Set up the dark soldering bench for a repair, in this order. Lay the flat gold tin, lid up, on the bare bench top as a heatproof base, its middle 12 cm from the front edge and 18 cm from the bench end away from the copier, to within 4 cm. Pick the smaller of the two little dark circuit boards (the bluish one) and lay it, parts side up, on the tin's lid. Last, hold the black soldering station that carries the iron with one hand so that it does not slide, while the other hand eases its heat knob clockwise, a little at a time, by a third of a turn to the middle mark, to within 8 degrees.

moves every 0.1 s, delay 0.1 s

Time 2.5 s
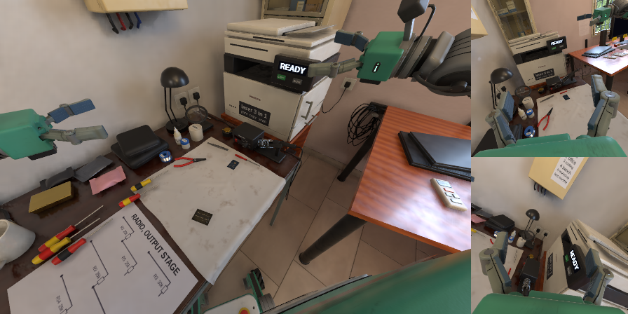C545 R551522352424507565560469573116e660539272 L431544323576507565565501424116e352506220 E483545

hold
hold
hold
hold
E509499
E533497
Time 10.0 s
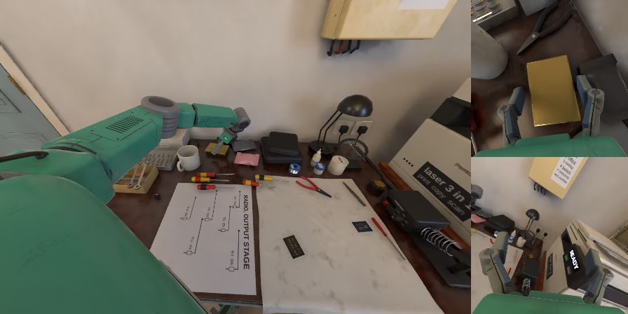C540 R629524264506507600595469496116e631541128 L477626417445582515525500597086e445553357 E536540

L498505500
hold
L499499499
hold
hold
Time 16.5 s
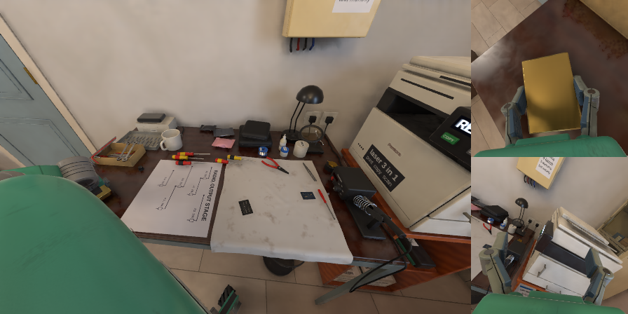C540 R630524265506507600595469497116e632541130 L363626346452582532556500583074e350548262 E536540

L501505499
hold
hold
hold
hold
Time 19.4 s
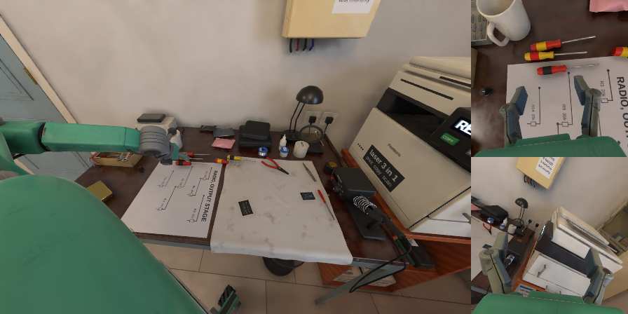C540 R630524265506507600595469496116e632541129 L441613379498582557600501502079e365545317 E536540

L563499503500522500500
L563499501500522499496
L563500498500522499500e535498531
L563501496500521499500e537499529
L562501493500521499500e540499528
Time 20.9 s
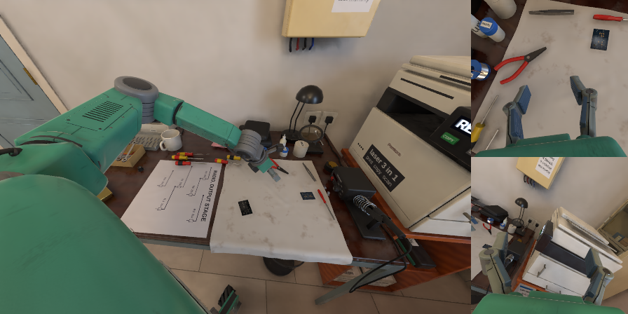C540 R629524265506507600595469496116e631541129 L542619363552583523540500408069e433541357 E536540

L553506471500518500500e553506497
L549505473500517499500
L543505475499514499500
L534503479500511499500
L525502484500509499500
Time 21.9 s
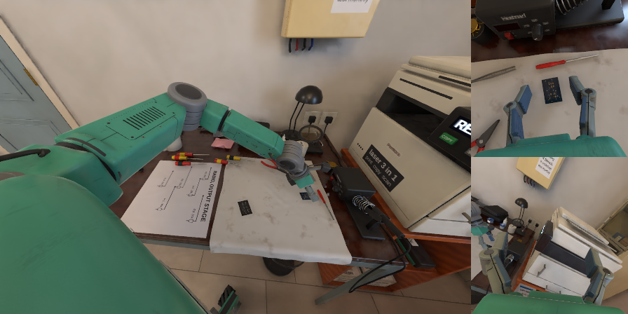C540 R629524265506507600595469496116e631541129 L574624345557582503505500400066e466544354 E536540

hold
L498498500
hold
hold
L498499500500501500500
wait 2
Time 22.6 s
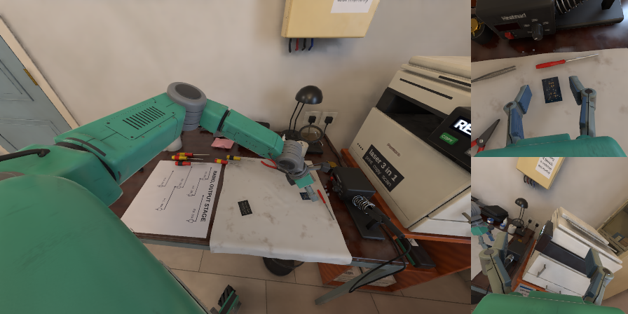C540 R629524265506507600595469497116e631541129 L574624345557582502504500400066e466544354 E536540

L499500499500500500479
L500502499
L500504499
L500504500
L499504500
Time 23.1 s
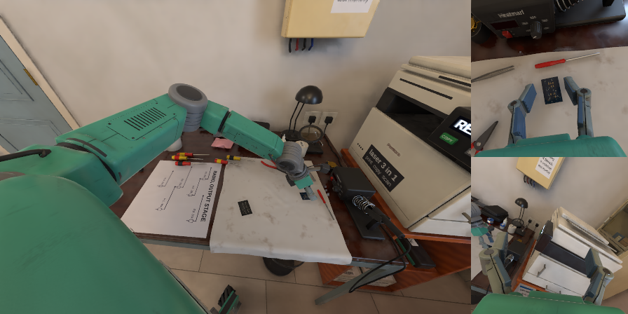C540 R629524265506507600595469496116e631541129 L574626345556583502504500400045e467545354 E536540

L499504499
L499504499
L499504500
L498504500
L498504500
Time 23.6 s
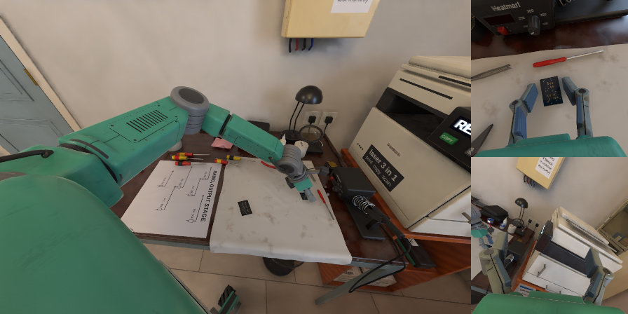C540 R629524265506507600595469496116e631541129 L574629345556583502504500400045e467546353 E536540

L498504500
L499504500
L499498499
hold
hold
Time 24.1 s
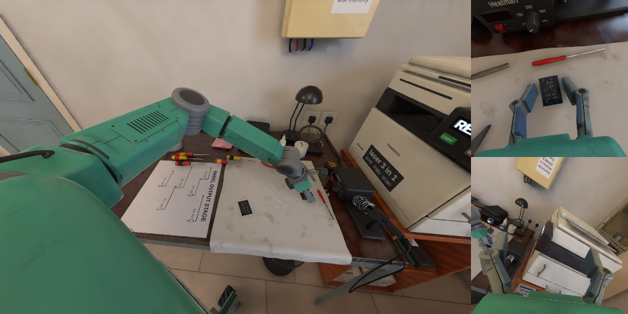C540 R629524265506507600595469496116e631541129 L574629345556582502504500400045e468547353 E536540

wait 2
L499499500
L499499500500500500490
L499499499501500500490
L499499499501499500490
hold
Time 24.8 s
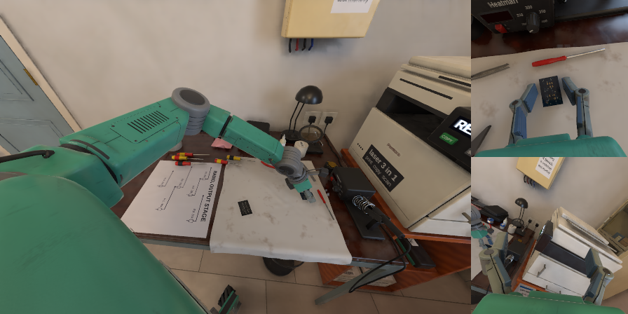C540 R629524265506507600595469496116e631541129 L574630345556583503504501400042e468547353 E536540

L499499500500500500492
hold
hold
hold
L498497500
L498489500
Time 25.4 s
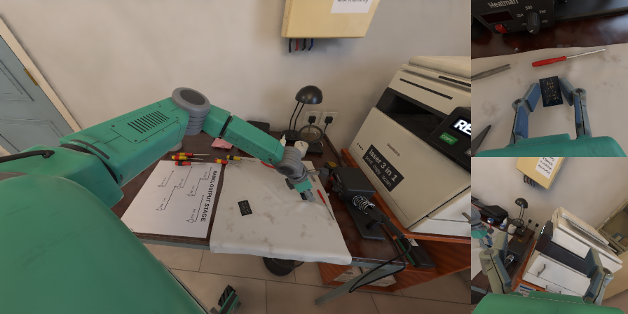C540 R629524265506507600595469496116e631541129 L574630345556583503504501400035e468547353 E536540

L499480500
L499472499
L499471499
L499481499
L499493499
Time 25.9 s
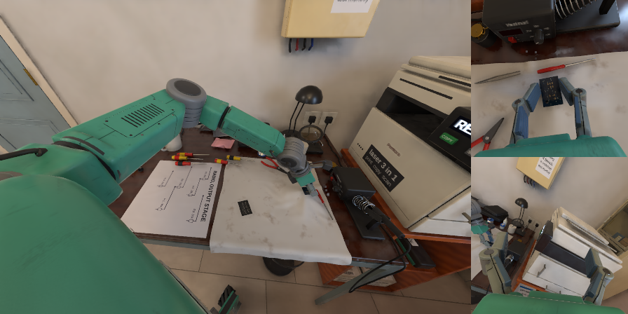C540 R629524265506507600595469497116e631541129 L574620345556583503505501400035e466541354 E536540

hold
hold
hold
hold
hold
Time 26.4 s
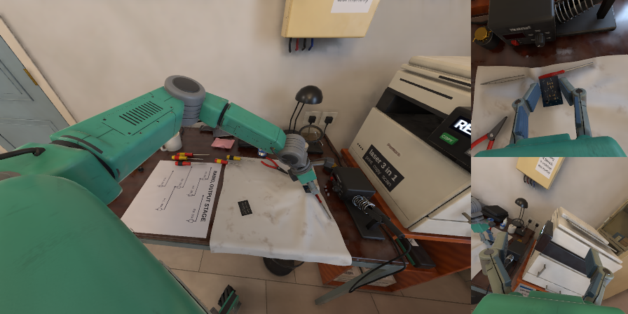C540 R629524265506507600595469496116e631541129 L574618345556583503504501400034e466540354 E536540

hold
hold
hold
hold
L499510500
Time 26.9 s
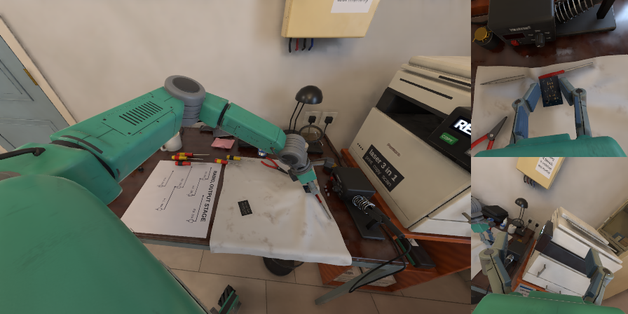C540 R629524265506507600595469496116e631541129 L574618345556583503504501400034e466540354 E536540

L499521500
L498523499
L498518500
L498512500
L499507499500500500511
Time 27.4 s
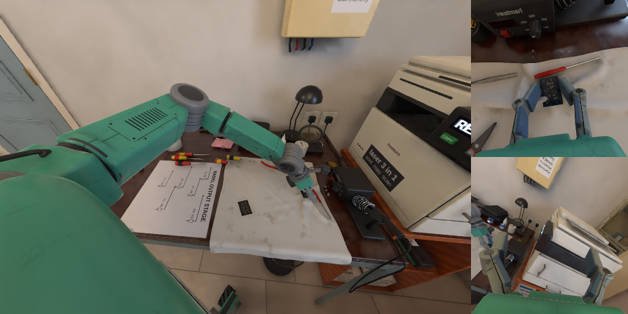C540 R629524265506507600595469496116e631541129 L574627345556583503504501400034e468545353 E536540

L499502500
hold
hold
hold
hold
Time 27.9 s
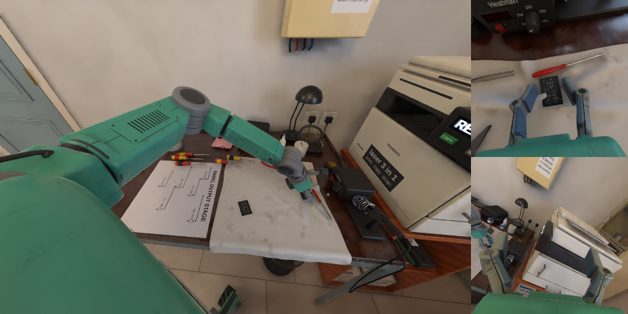C540 R629524265506507600595469496116e631541129 L574630345556583503504501400046e468546353 E536540

hold
hold
L501497499
L503496499
L503497500
L502500500
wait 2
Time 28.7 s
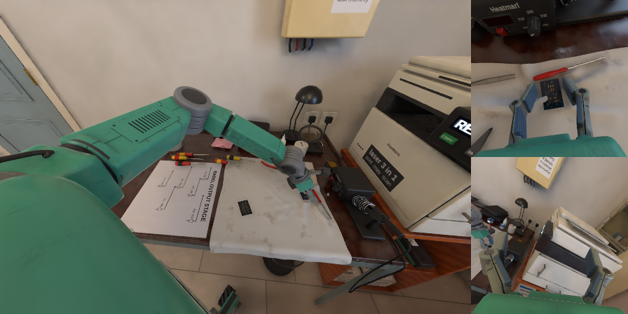C540 R629524265506507600595469496116e631541129 L576629345556583503504501400046e470546353 E536540

L499499500500500499484
hold
hold
hold
hold
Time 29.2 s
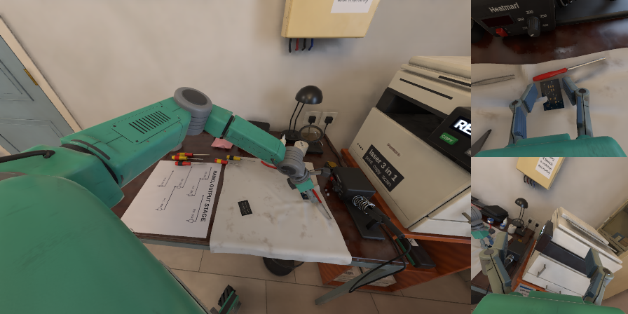C540 R629524265506507600595469496116e631541129 L576629345557582503504500400045e469547353 E536540

hold
L499498499
L499495499500500500494
L499491500
L498487500
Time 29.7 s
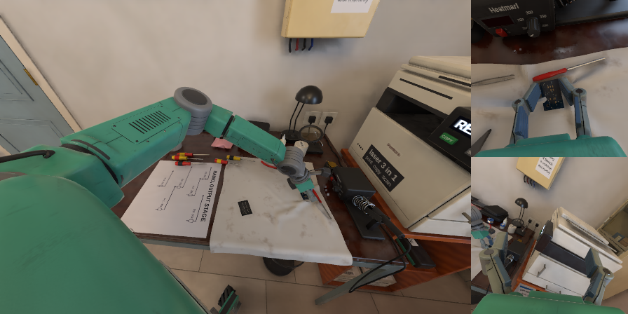C540 R629524265506507600595469496116e631541129 L576629345557582503504500400035e469546353 E536540

L498485499
L499490499
L499496500
hold
hold
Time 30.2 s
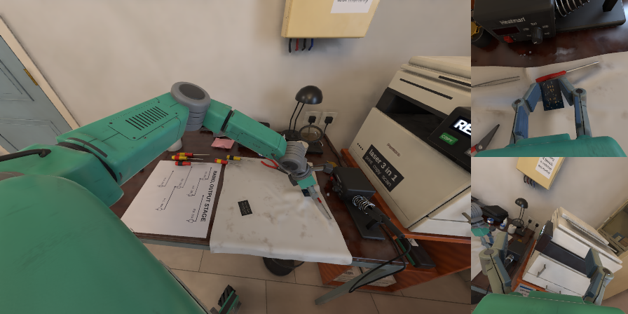C540 R629524265506507600595469496116e631541129 L576624345557582503504500400035e469544353 E536540

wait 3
L503498500500500496500
L506497500500500493500
L507497500500500491500
L508496500501500490500
L508496500501499490500
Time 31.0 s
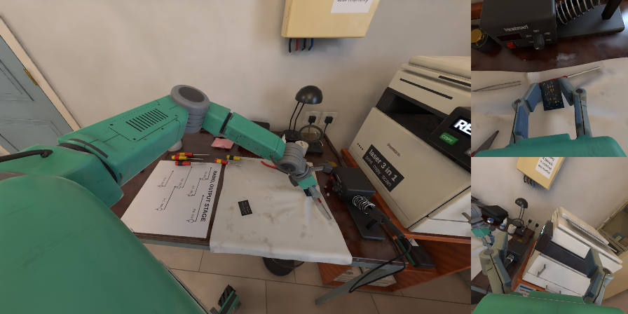C540 R629524265506507600595469496116e631541129 L578624345562579503504500400035e467546353 E536540

L507497500500499491500
L507497500500500491500
L507496500501500491500
L504497500500500494500
hold
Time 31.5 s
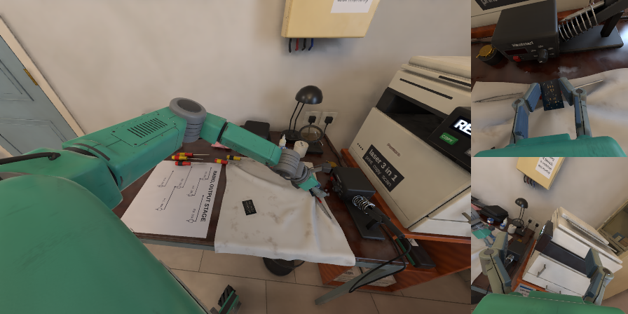C540 R629524265506507600595469497116e631541129 L583623345575566504505500400035e464555353 E536540

hold
hold
hold
hold
L501497499501500494500
L502495499501501489500
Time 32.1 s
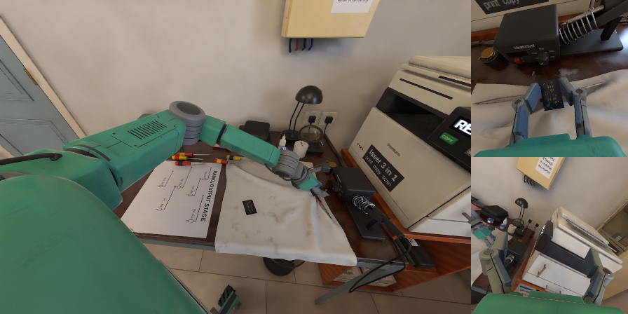C540 R629524265506507600595469496116e631541129 L584623346577564504505500400035e464556353 E536540

L502495499501500489500
L501494500501500491500
L500492500500500494500
L500489500
L500487500
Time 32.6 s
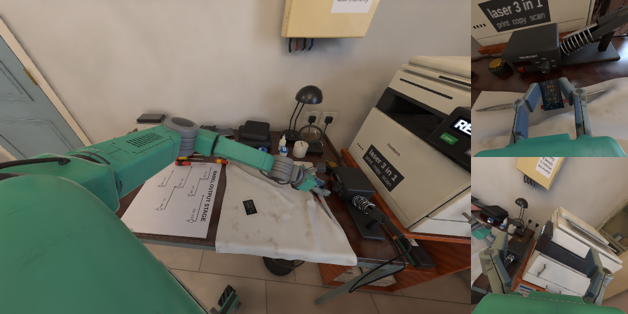C540 R629524265506507600595469497116e631541129 L585620346586551504504500400035e458567352 E536540

L499487499
L499492499
hold
L499498500
hold
hold
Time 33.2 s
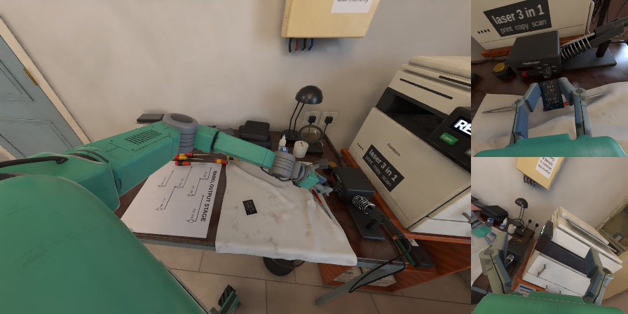C540 R629524265506507600595469496116e631541129 L586616345586551504504500400035e458564353 E536540

hold
L482497509499496500500
L465496519498491501500
L451495526498488501500
L446494528497487501500
L443495528496486501500
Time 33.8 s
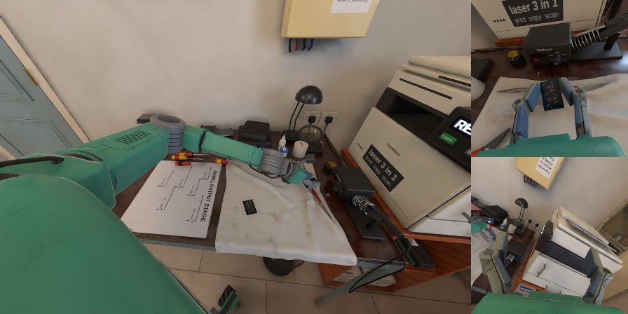C540 R629524265506507600595469497116e631541129 L573615353584553513516498401035e445566354 E536540

L442495527497486502500
L441495526497485502500
L441495524496485501500e452497491
L441495522497484501500e452497488
L439496521497484502500e455491487
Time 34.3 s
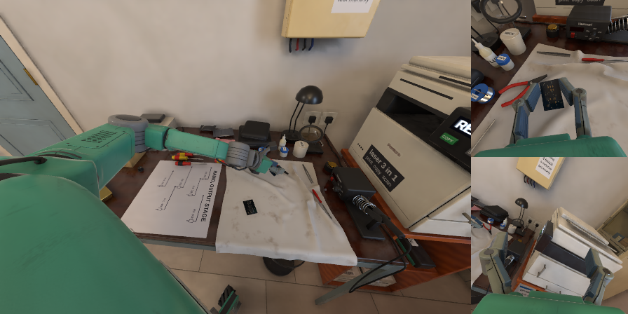C540 R629524265506507600595469497116e631541129 L542613367577556531542493409035e417564352 E536540

L439496519496484502500e457489485
L438497518496484502500
L437497516496484502500
L437496514496483502500
L437498511496483502500
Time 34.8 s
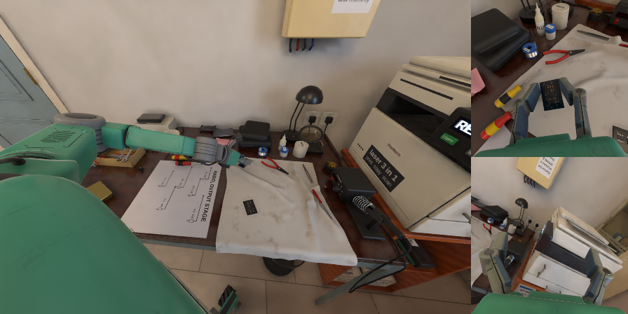C540 R629524265506507600595469497116e631541129 L509611377563561548567489426035e393557343 E536540

L437498509496483502500
L436498507496483502500
L436498504496483502500
L436499501496482502500
L436499499496482502500
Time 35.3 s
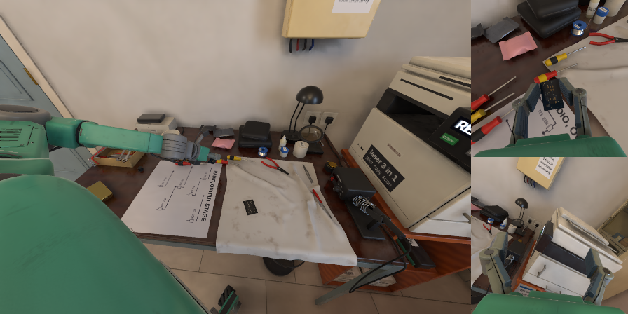C540 R630524265506507600595469497116e632541129 L475611382544567560587487452035e374546328 E536540

L436499497496483502500
L436500494496482502500e478477467
L437500491496482503500e482476469
L438500489496483503500e485478468
L438500487496483502500e486479466
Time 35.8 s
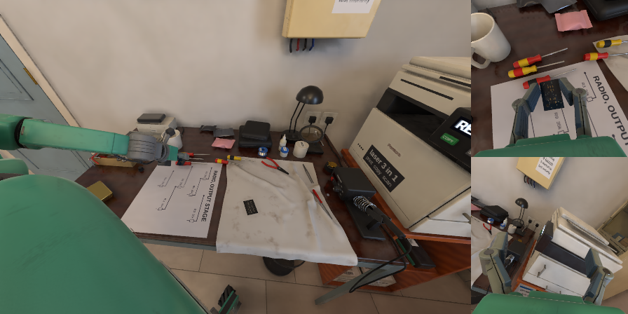C540 R630524265506507600595469496116e632541129 L440611380520573566598488484035e361534311 E536540

L438501484496482502500e488480466
L439501481496482502500e491480467
L440502479496483502500e493480467
L440501477496483502500e495481467
L441502475496483502500e496482468
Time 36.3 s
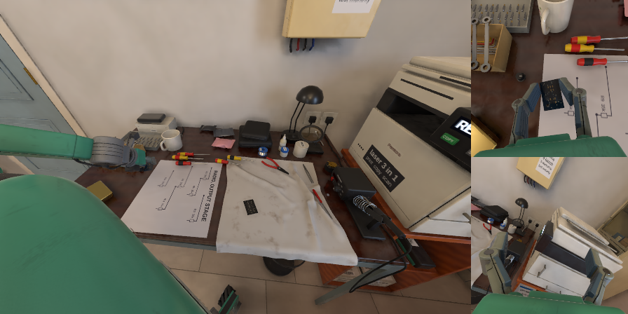C540 R630524265506507600595469497116e632541129 L407612371496578563598491517035e355523291 E536540

L442502472496483502500e498483469
L444502471496484502500e500484471
L447504470497485502500e501486473
L451506470497486502500e501490477
L460509475497488502500e500496485
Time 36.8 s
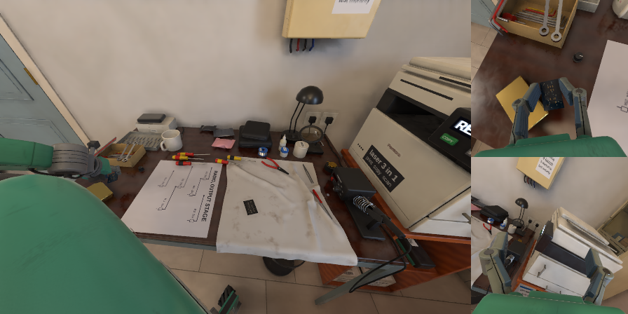C540 R630524265506507600595469497116e632541129 L376614356476581553589496546035e354514275 E536540

L471513481497490502500e498502493
L483514489498494501500e498507500
L493513495e498508503
L499510499e498508505
L500508500e498507504
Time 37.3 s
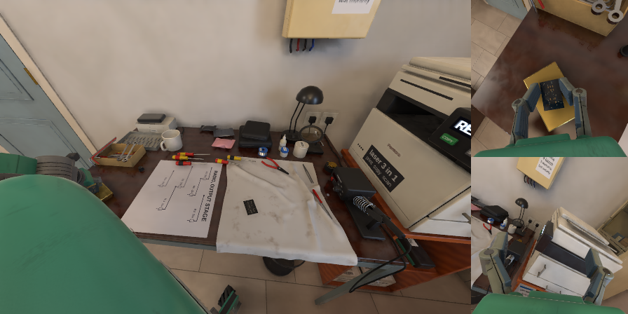C540 R630524265506507600595469497116e632541129 L362621348467583546581500558035e354515271 E536540

Le499504502
L501500499
hold
hold
L500499499500500500510
hold
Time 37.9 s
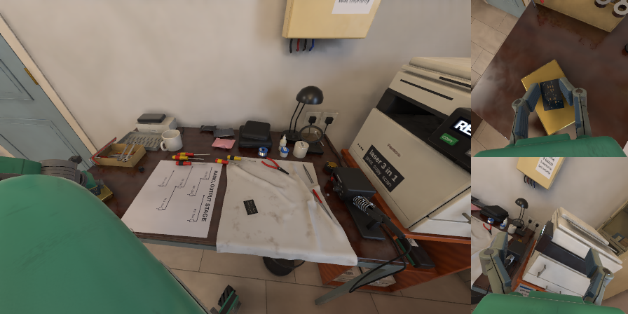C540 R630524265506507600595469497116e632541129 L362624348467582546581500558035e353517272 E536540

hold
hold
hold
hold
L504491502501502500500
L510477505501504499500
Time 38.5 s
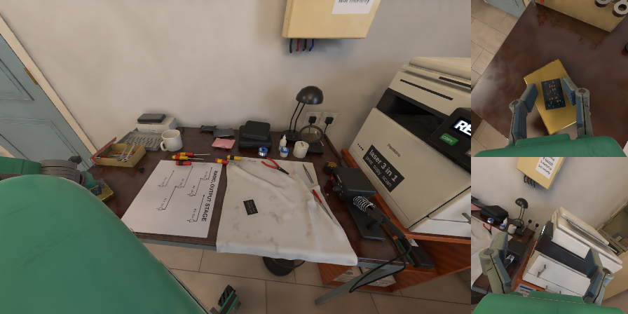C540 R630524265506507600595469497116e632541129 L362624348467582546581500558045e353517272 E536540

L522470511501508498500e506480499
L539475520501513498500e504487510
L550483526502516497500e502498518
L555490528502516497500e501506526
L555493527502516497500e500511528
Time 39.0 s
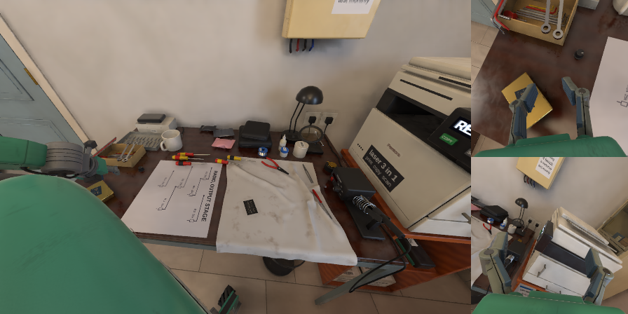C540 R630524265506507600595469496116e632541129 L381612357481582554592495540045e355512275 E536540

L557494525502517496500e501513529
L558494522503517496500e502514529
L558495519503518496500e503516529
L559496517503518496500e504518530
L560496516503518496500e506517533
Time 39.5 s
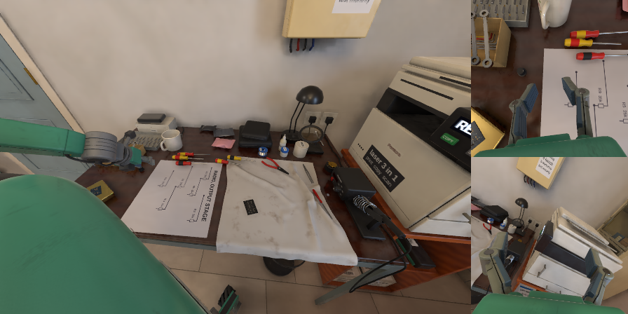C540 R630524265506507600595469496116e632541129 L412610370504581559599488509045e356518291 E536540

L560497514502518496500e509521534
L560497511502518496500e509522532
R494504505498501502493 L560497509503518496500e513524533
R485512517494502505500 L561497507503518496500e514524533
R477521531490503508483 L562499505502518496500
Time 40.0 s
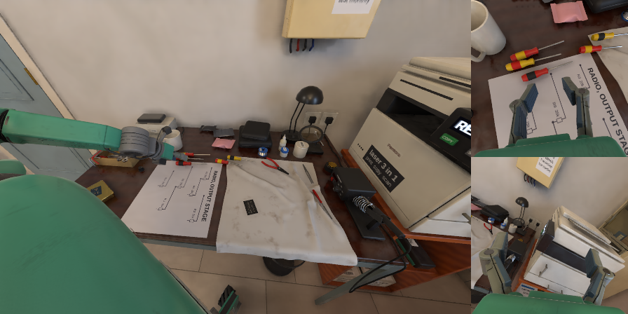C540 R628526267507510599596471496116e633541131 L445609377529577557595482475045e361530309 E536540

R472527540488505509500 L562499504502518496503
R472530543487506509463 L561500501502518496500
R475532544486506510500 L561500499503518496500
R478534545486506509478 L561500497503517496500
R482536545487507508500e509493576 L561501495502517497500
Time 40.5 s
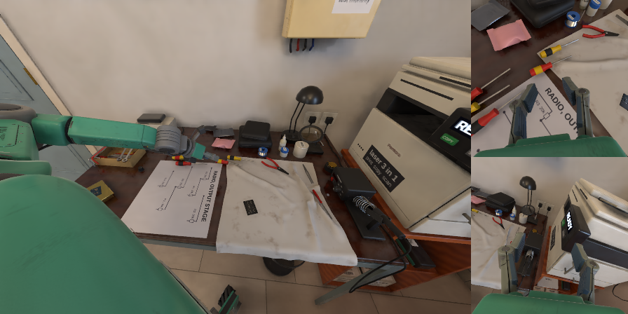C540 R614542290512534593599486492075e645531160 L479610378552572546580478444048e372545327 E536540

R486537545487507508484 L561501493502517497500e534529527
R489537545487507508500 L561502491502517496500
R493537545488507507484 L560503489502517496500
R497539544489508506500 L560502488503517496500
R501539544489508505493 L560502486502516497500
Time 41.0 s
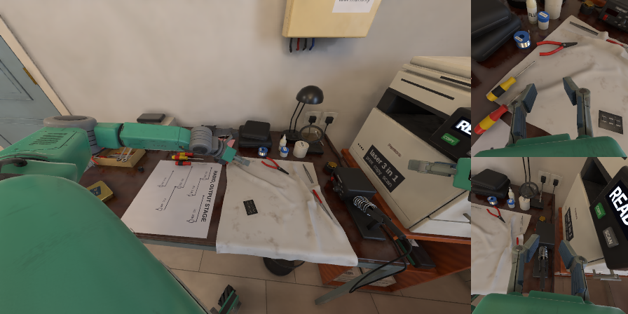C541 R608563315517557580598497481034e646528197 L513612374568567529557476421048e392559341 E536540

R504539544490508505500 L560502484502516497500e547518518
R507539544491508504500 L559503482502516496500
R510539543491509504500 L558504481502515496500
R512537540492509504500 L558504480502515497500
R514534536493508503500 L557505479502515497500e552510507
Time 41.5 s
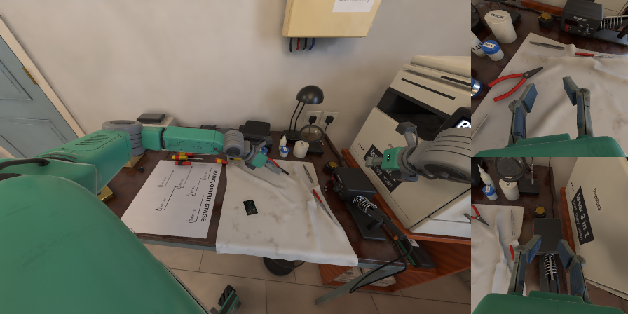C541 R611586340523573564594500465030e636533226 L545615365578562509529476407048e417567350 E536540

R514529530495506502500 L557505478502515497500e554509504
R512522523497505501500 L556506477502515497500e556510500
R509514514498504501500 L553505477502514497500e554511496
R505504505 L548504478502512497500e549512492
L540503481502510498500e543512490
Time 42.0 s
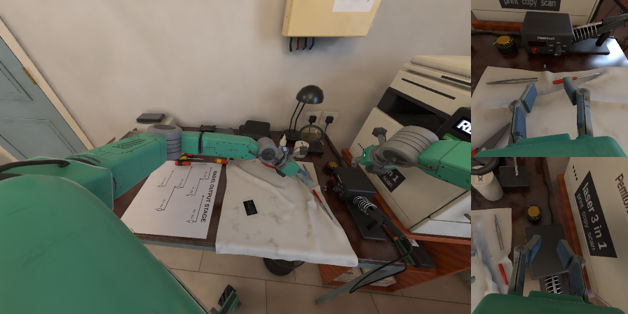C541 R616599353527579555590500456030e624540242 L575618354581558488501478402048e446572351 E536540

R501497498 L532503483502508498500
L520502489501505499500
L508500495
hold
hold
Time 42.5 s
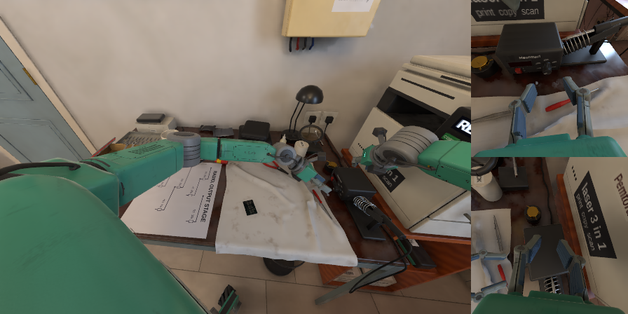C541 R616599353527579555590500456030e624541242 L587620348580557481491480402048e460576348 E536540

L499499499
hold
L500499499500501500500
R500497498
L499498498
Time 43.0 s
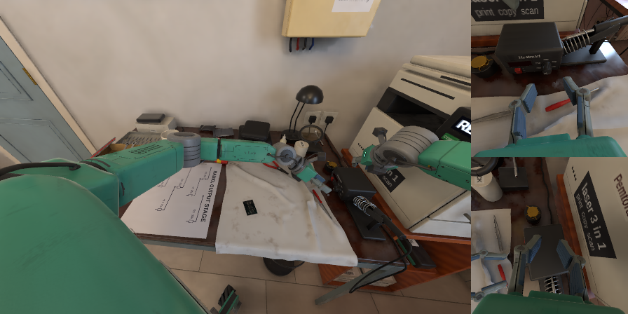C541 R616599353527579555590500456030e624541242 L587620348580556480490480403048e460576348 E536540

hold
hold
hold
R505510499 L510504499492499501489
R510521499 L520508498485499501485
R510524499 L522508496486499501500
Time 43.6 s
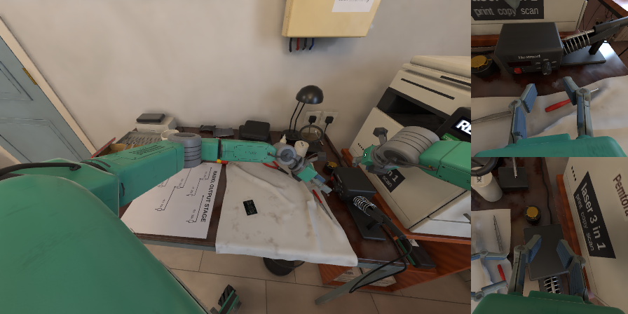C541 R617600353527579555590500456030e625541242 L589621348580556478491476403048e463577347 E536540

R507519498 L519504497491499501500
R502513498 L515500497496500500500
R500509498 L512498497499500500500
R499507499e497511502
R500505499 L501498499
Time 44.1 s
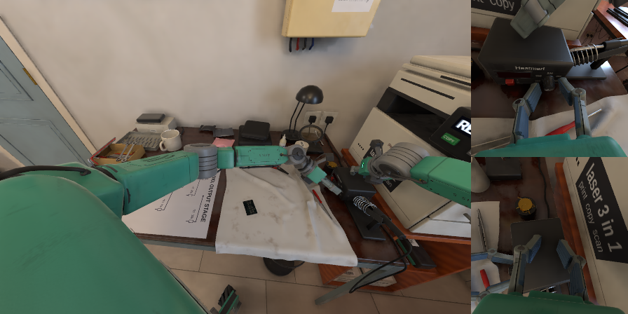C541 R620610353527579555590500456030e624547242 L599624347579553470491461408033e475581340 E536540

R500504499
L500499500
hold
hold
L499498500500500500479
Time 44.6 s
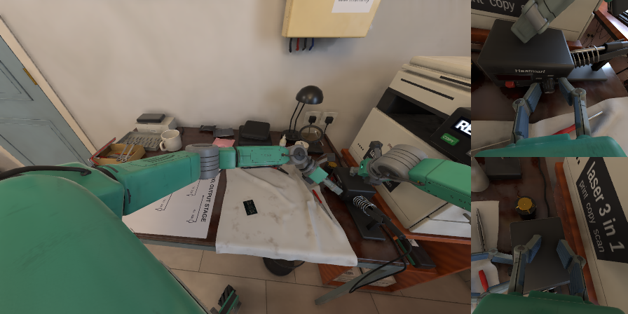C541 R620611354527578556590500456030e624548243 L599624347579553470491461408033e476581340 E536540

hold
hold
L500499499
hold
hold
L500499499501500500492
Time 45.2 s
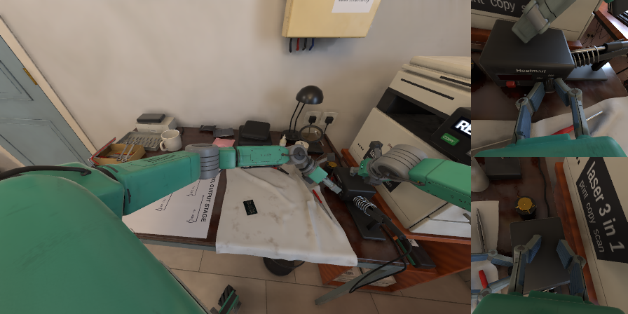C541 R621611354527578556590500456030e624548243 L599624348579553470491461408019e476581340 E536540

L500499499508500499500
L500499499515500499500
L500499498518500498500
L500499498518500498500
L500499498518500499500
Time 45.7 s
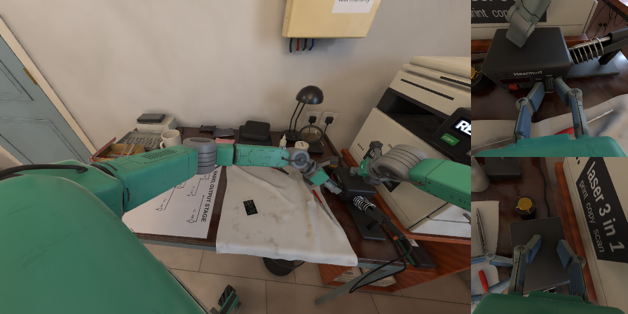C540 R621611354527578556590500456030e624548243 L600624348581556483491483402019e474578343 E536540

L500499498518500499500
L500499498517501499500
L500500498517501499500
L500500498518501498500
L500500498517501498514
